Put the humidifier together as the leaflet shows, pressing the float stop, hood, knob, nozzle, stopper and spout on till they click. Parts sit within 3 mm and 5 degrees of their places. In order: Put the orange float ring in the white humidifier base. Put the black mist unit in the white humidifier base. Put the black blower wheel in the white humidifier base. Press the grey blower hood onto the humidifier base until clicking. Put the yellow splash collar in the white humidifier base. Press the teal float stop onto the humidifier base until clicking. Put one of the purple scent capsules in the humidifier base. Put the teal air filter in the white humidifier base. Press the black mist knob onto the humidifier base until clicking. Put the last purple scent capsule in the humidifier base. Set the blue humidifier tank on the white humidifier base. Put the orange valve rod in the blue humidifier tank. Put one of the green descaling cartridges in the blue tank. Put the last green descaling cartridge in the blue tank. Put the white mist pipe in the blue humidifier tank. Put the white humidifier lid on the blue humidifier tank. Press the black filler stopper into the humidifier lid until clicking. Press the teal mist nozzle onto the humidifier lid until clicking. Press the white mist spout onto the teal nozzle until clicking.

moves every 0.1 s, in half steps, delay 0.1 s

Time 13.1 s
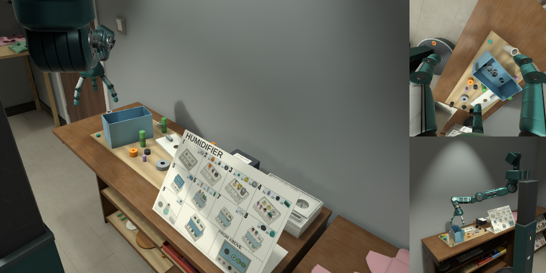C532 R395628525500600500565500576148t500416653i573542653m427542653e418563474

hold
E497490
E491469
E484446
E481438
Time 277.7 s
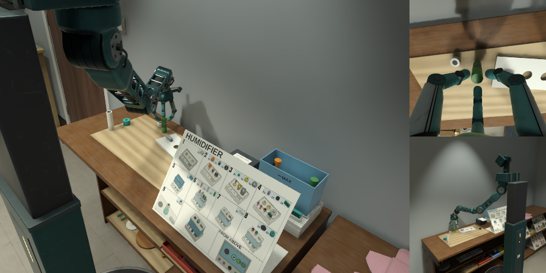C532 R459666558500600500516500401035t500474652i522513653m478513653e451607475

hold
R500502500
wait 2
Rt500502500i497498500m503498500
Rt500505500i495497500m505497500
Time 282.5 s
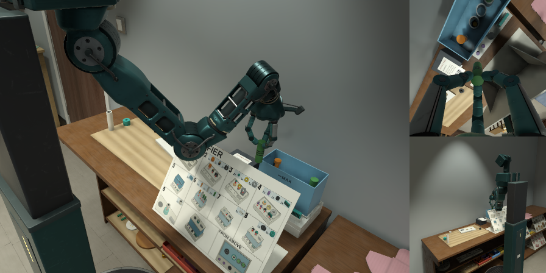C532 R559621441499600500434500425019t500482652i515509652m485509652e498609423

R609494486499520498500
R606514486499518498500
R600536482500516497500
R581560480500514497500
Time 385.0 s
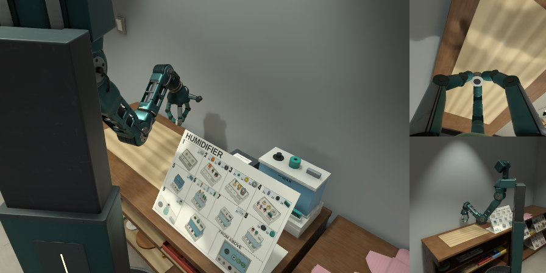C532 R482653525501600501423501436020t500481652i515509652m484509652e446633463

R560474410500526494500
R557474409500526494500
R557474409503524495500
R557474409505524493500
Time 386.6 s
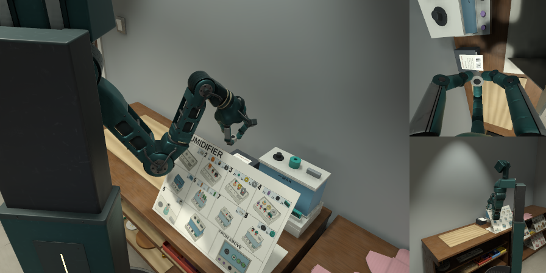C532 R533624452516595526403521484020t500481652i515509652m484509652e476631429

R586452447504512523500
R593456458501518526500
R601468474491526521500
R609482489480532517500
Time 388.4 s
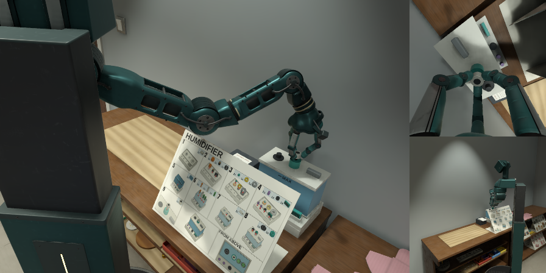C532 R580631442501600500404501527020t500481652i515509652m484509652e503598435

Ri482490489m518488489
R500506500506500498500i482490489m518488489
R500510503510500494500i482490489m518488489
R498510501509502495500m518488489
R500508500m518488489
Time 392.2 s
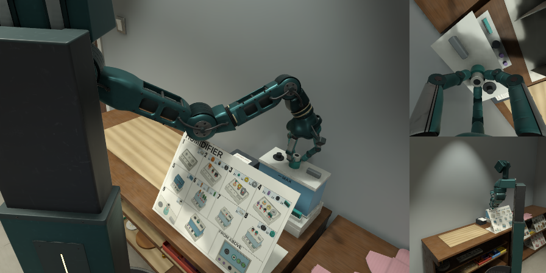C532 R581634442503600505404502528042t500470652i525514652m475514652e501602434

R498466504t500482500i516509500m484509500
R488458520499498498500i511506501m488507501
R480456538m493504500
R469458556
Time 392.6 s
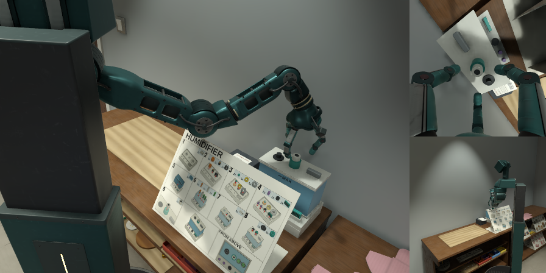C532 R578625446504600505404503527078t500452652i541524653m459523653e502600436

R458458568498500501500
R449460573
R445462571
R445468565
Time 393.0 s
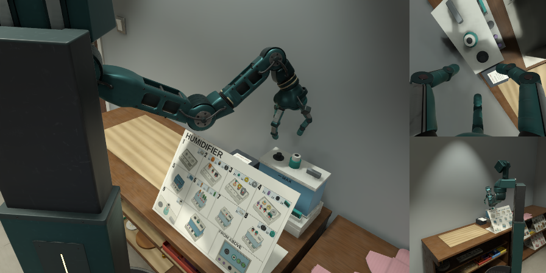C532 R568617461504600504404503527079t500452652i541524653m458524652e499600446

R447470558
R455476546501500502500
R466482534
R483490517501500502500
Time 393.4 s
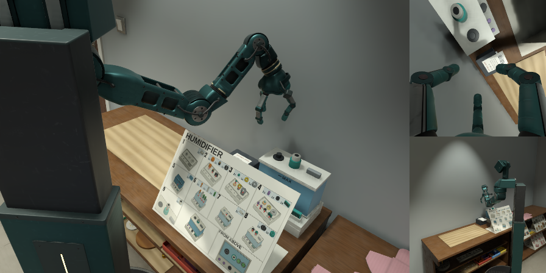C532 R559612471504600505404503527079t500452652i541524653m458524652e496600453

hold
hold
R499500498
hold
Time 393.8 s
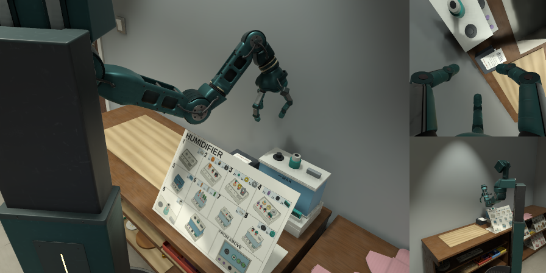C532 R558611472504600505404502528079t500452652i541524653m458524652e496600454

hold
hold
hold
hold
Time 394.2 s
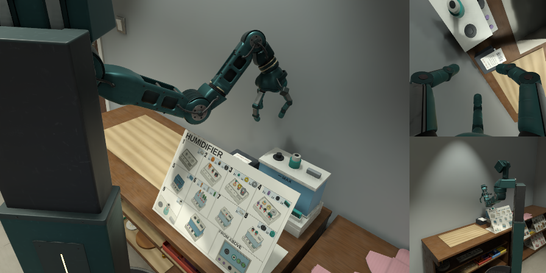C532 R558611472504600505404502527079t500452652i541524653m458524652e496600454

hold
hold
hold
hold
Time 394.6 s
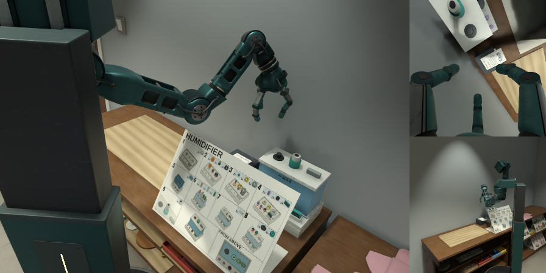C532 R558611472504600505404502527079t500452652i541524653m458524652e496600454

hold
hold
hold
hold
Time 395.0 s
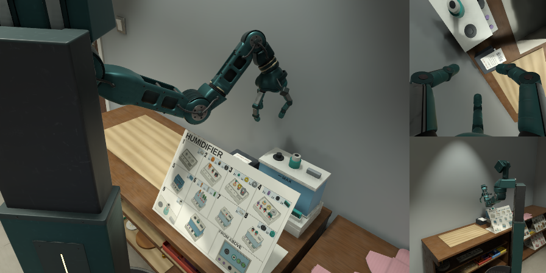C532 R558611472504600505404502527079t500452652i541524653m458524652e496600454

done
